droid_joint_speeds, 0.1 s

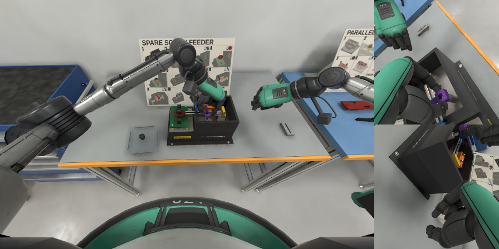R joints 42 78 -50 108 103 -51 -81, 463 -292 1013, 43 -7 -90, 3 100 -7, 6, tips 15 32 124, 15 62 126, 7 44 74, -9 40 66, -22 39 60. L joints 64 20 -64 97 76 -78 -21, 408 -74 1052, 0 10 -100, -2 100 10, 7, tips 16 -31 124, 15 -61 126, 6 -45 63, -10 -43 56, -22 -42 51. Torso joints 364. Base. Head 0 52. Camera 87 0 1413, 59 0 -80, 0 -100 0

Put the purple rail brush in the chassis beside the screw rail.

[0.00, 0.00, 0.00, 0.00, 0.00, 0.00, 0.00, 0.93, 0.000, 0.000, 0.000, 0.000, 0.000, 0.000, 0.000, 0.000, 0.000, 0.000, 0.000, 0.000, 0.000, 0.000, 0.000, -0.06, 0.04, 0.00, 0.06, -0.06, 0.12, -0.13, 1.00, 0.000, 0.000, 0.000, 0.000, 0.000, 0.000, 0.000, 0.000, 0.000, 0.000, 0.000, 0.000, 0.000, 0.000, 0.000, 0.000, 0.000, 0.000, 0.00, 0.00, 0.00]
